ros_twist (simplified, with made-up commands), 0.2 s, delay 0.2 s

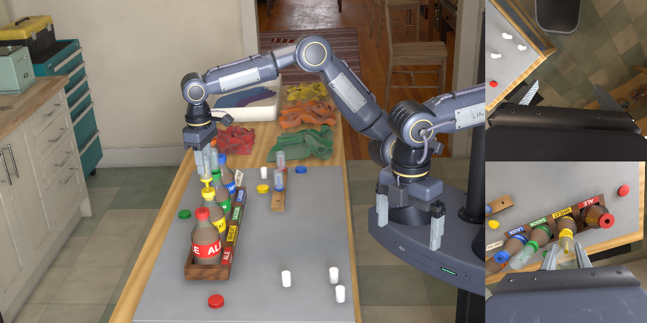R 458 -522 1128, 0 0 -100, 87 49 -1, 33. L 429 120 1189, 0 0 -100, 0 100 0, 110. Base. Camera 1246 708 1829, -54 -72 -43, -77 63 -9

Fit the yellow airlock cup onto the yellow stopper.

right_twist: {linear: {x: 0.000, y: 0.002, z: -0.036}, angular: {x: 0.00, y: 0.00, z: 0.00}}
right_gripper: {position: 0.018}
left_twist: {linear: {x: 0.000, y: 0.000, z: 0.000}, angular: {x: 0.00, y: 0.00, z: 0.00}}
left_gripper: {position: 0.110}
cmd_vel: {linear: {x: 0.000, y: 0.000}, angular: {z: 0.00}}
